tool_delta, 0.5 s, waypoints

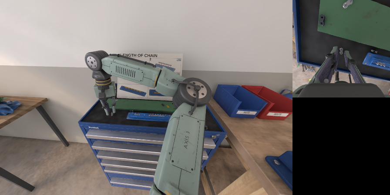R -186 327 397, 0 100 0, 99 0 17, 18. Base. Head 1 32. Camera 361, 0 54 84, 100 0 0

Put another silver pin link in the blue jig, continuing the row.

R501500511500500501500
